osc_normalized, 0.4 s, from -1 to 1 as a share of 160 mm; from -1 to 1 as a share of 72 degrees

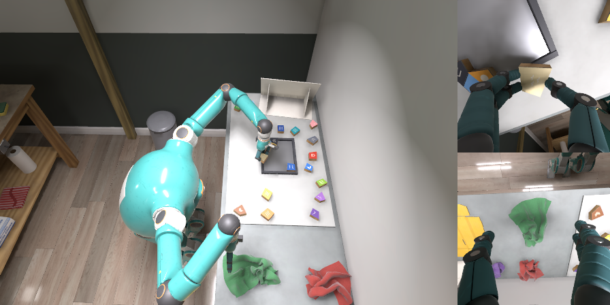R 333 -341 260, 0 0 -100, 0 100 0, 126, tips 0 -75 146, 12 74 147, -12 74 147. L 481 229 95, 1 -1 -100, -53 -85 1, 35, tips 0 26 145, 12 -27 147, -12 -25 146. Base. Camera 368 -735 1412, -4 60 -80, 100 4 -2

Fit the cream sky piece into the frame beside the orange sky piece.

[0.000, 0.000, 0.000, 0.000, 0.000, 0.000, -1.00, 0.000, 0.000, 0.000, 0.000, 0.000, 0.000, 0.000, 0.000, 0.000, 0.173, 0.277, -0.086, 0.003, 0.004, -0.442, 0.68, 0.000, 0.000, 0.000, 0.000, 0.000, 0.000, 0.000, 0.000, 0.000, 0.000, 0.000, 0.000]
